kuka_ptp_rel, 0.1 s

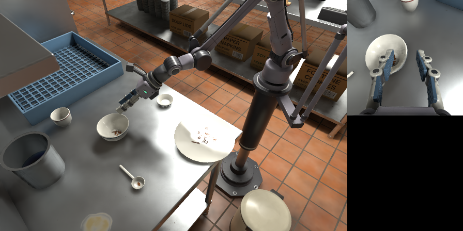R joints -20 31 130 -15 39 -145, 639 195 96, 79 12 -61, -2 -98 -22, 44. Camera 459 767 655, -1 -67 -74, -100 3 -2

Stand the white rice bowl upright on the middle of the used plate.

PTP_REL {A1 0.11, A2 2.07, A3 0.70, A4 0.13, A5 -0.03, A6 -0.16}
